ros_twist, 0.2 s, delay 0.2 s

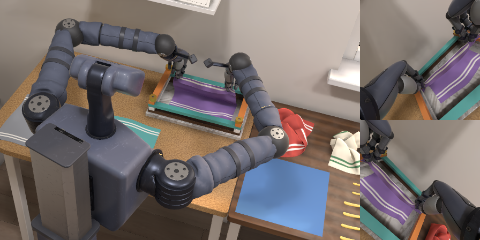R 671 -91 925, 4 1 -100, 89 45 4, 0, tips 14 40 125, 21 50 126, 4 50 126, -13 47 122, -27 49 109. L 622 88 925, 3 1 -100, -100 -5 -3, 0, tips 15 -41 125, 21 -52 126, 5 -51 126, -12 -47 122, -28 -49 109. Base. Camera -729 -630 2144, 65 33 -69, 52 -85 8

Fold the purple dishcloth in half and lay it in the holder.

right_twist: {linear: {x: -0.035, y: -0.009, z: 0.109}, angular: {x: 0.00, y: 0.00, z: 0.00}}
right_gripper: {position: 0.000}
right_thumb: {thumb_x: 0.000, thumb_y: 0.000, thumb_z: 0.000}
right_index: {index_x: 0.000, index_y: 0.000, index_z: 0.000}
right_middle: {middle_x: 0.000, middle_y: 0.000, middle_z: 0.000}
right_ring: {ring_x: 0.000, ring_y: 0.000, ring_z: 0.000}
right_little: {little_x: 0.000, little_y: 0.000, little_z: 0.000}
left_twist: {linear: {x: -0.039, y: -0.011, z: 0.105}, angular: {x: 0.00, y: 0.00, z: 0.00}}
left_gripper: {position: 0.000}
left_thumb: {thumb_x: 0.000, thumb_y: 0.000, thumb_z: 0.000}
left_index: {index_x: 0.000, index_y: 0.000, index_z: 0.000}
left_middle: {middle_x: 0.000, middle_y: 0.000, middle_z: 0.000}
left_ring: {ring_x: 0.000, ring_y: 0.000, ring_z: 0.000}
left_little: {little_x: 0.000, little_y: 0.000, little_z: 0.000}
cmd_vel: {linear: {x: 0.000, y: 0.000}, angular: {z: 0.00}}
